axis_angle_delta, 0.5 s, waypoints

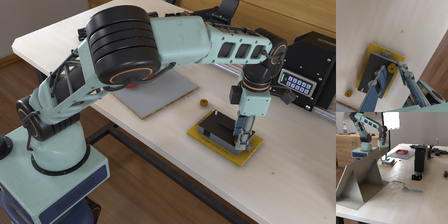R 380 -327 73, 0 0 -100, -78 -63 0, 36. Base. Camera -205 -543 697, 57 46 -68, 65 -76 4

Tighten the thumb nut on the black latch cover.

position: 0.0 0.0 0.0; rotation: 0.04 0.00 -1.00 0.3; gripper: 0.0
base: 0.0 0.0 0.0
